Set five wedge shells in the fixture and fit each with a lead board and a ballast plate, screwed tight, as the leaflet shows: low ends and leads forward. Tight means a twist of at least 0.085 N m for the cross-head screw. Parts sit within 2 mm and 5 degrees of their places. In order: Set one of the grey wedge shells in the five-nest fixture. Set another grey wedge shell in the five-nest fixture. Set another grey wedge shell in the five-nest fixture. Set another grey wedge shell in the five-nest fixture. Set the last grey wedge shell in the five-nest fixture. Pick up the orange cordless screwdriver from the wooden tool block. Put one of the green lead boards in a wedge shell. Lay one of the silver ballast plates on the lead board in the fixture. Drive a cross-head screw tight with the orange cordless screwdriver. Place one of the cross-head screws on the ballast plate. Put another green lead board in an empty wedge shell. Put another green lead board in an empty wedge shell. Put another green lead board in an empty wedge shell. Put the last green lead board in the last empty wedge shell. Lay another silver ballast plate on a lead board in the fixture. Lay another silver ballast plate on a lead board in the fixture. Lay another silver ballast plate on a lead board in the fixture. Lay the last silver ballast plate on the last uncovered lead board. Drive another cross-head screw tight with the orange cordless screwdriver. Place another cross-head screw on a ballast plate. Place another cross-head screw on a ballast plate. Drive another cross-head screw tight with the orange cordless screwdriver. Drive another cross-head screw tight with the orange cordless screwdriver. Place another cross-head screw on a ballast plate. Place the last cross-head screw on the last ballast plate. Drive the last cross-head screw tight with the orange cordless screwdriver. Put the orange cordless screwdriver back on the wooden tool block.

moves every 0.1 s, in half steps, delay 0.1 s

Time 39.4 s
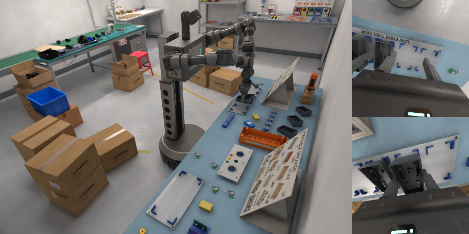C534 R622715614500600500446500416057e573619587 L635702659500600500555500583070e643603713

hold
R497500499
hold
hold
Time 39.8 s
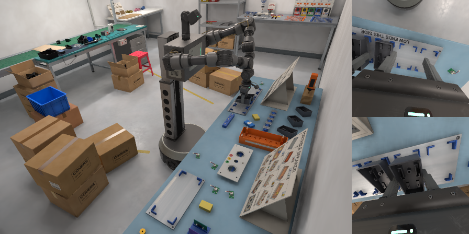C534 R622716614500600500445500416057e573620587 L635702659500600500555500583070e643603713

R502508499
R501516497
R501522497500502500500
R501518497
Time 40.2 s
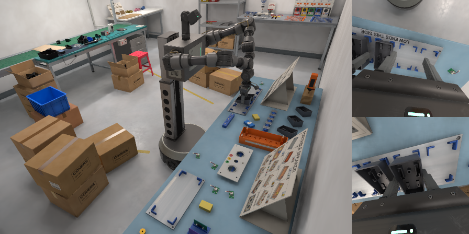C534 R622717614500600500445500416057e573621587 L635702659500600500555500583070e643603713

R499516498
R500512500
R497510499
R499506498498500501500
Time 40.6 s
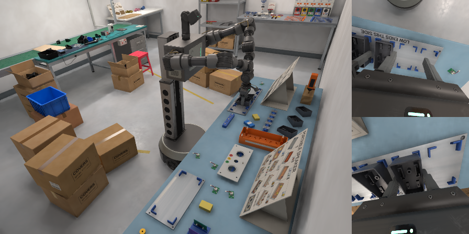C534 R622721614500600500445500417057e573624587 L635702659500600500555500583070e643603713

hold
hold
hold
R499500498500500500514
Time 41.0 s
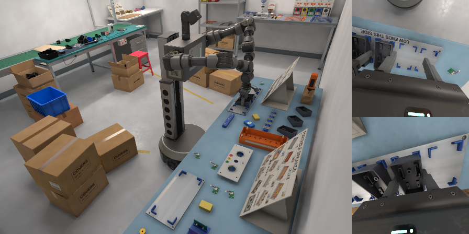C534 R622721614500600500445500417057e573624587 L635702659500600500555500583070e643603713

R499500498500500500513
hold
R500500500
hold
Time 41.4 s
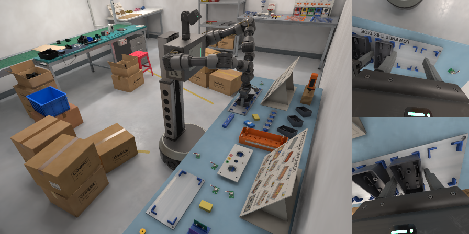C534 R622721613500600500445500417070e573624587 L635702659500600500555500583070e643603713

hold
R498488501
R500468500
R500440500
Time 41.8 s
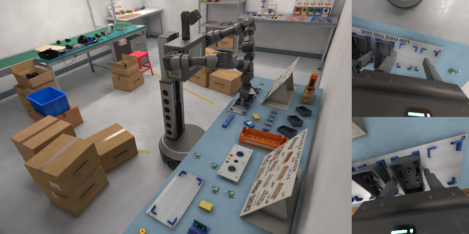C534 R622720614500600500445500417070e573624587 L635702659500600500555500583070e643603713

R497414499
R481408482500500500503
R459424457
R437452432
